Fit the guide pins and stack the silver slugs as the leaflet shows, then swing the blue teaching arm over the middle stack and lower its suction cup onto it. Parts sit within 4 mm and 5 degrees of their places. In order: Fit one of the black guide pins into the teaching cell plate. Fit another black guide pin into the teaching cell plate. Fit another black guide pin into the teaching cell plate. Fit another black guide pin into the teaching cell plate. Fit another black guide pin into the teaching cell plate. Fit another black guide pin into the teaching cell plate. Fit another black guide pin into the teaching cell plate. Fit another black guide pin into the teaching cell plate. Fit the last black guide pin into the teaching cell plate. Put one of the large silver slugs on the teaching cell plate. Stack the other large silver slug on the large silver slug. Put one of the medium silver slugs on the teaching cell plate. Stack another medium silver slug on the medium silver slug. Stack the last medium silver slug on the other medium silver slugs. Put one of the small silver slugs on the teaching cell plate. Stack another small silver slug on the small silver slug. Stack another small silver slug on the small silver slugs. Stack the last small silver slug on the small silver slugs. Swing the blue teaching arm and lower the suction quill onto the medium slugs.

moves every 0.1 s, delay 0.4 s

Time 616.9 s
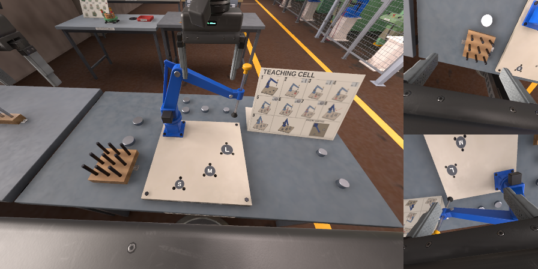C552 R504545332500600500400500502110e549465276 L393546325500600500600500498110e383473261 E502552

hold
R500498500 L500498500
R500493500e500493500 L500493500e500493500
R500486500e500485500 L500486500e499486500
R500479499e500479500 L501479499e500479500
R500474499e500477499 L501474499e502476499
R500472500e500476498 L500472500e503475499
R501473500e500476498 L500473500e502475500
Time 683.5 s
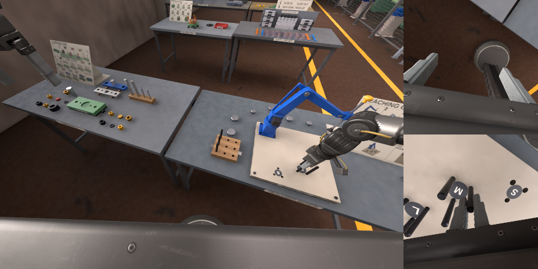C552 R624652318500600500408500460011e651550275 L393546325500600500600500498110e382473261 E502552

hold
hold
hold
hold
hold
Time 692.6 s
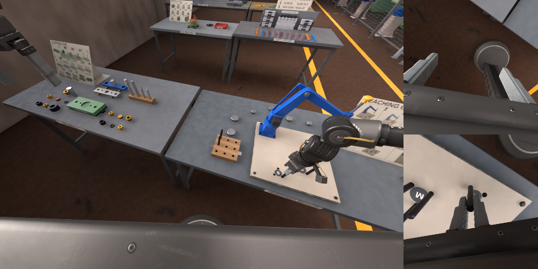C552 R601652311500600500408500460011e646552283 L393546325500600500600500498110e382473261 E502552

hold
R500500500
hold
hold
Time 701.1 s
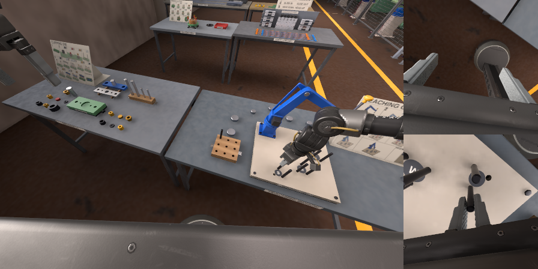C552 R600652322500600500413500451021e641551290 L393546325500600500600500498110e383473261 E502552

hold
R500489499
R499477500
R496472503500499500500
R490477506500498500500
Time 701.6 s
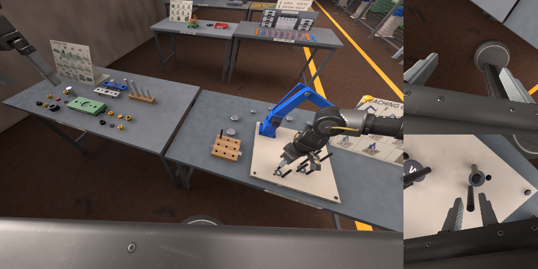C552 R600652322500600500413500451028e641551290 L393546325500600500600500498110e383473261 E502552

R477486515499495500500
R464495524499493500500e471494535
R456501531500491500500e463497541
R453502532500491500500e457499541
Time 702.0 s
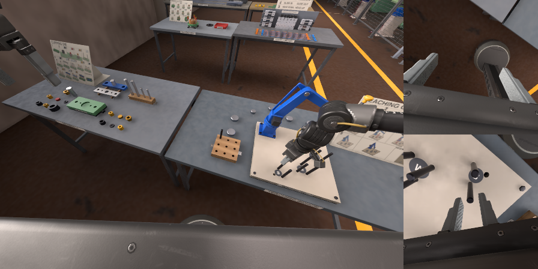C552 R599645323500600500413500451028e642547289 L393546325500600500600500498110e382473261 E502552

R451500532500491500500
R452499531500491500500
R452498531501490500500
R452498532501490500500
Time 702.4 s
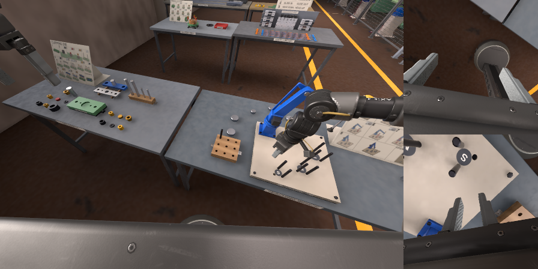C552 R587641331500600500418500443028e632545301 L393545325500600500600500498110e383473261 E502552

R452499532500490500500
R452500532500490500500e448499523
R452499531501490500500e446499519
R453496531501491500500e445498516 Le500500500
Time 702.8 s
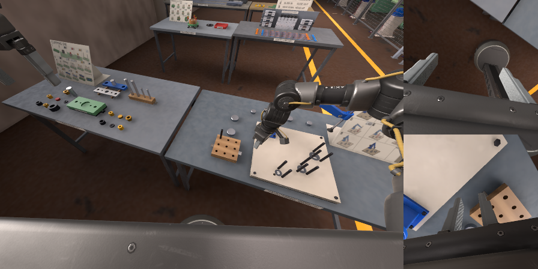C552 R567641344500600500426500433028e613545315 L393545325500600500600500498110e383473261 E502552

R454495530500491500500e443498513
R457494529501492500500
R465501523501493500500
R476508516501495500500
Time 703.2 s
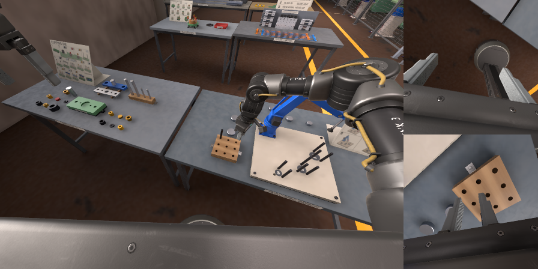C552 R548640356500600499436500423028e592545324 L393545325500600500600500498110e383473261 E502552

R488518508
R497525503
R501526501
R501521500
